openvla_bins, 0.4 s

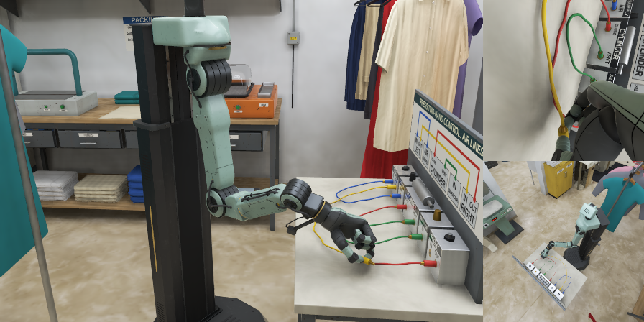R 339 271 1196, 43 76 -49, 80 -6 60, 2, tips 22 40 128, 24 70 131, 8 54 76, -13 51 67. Base. Camera 707, -2 -94 -34

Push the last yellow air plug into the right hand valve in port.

186 118 143 119 37 109 0 128 128 128 128 128 128 128 128 128 128 128 128 128 128 128
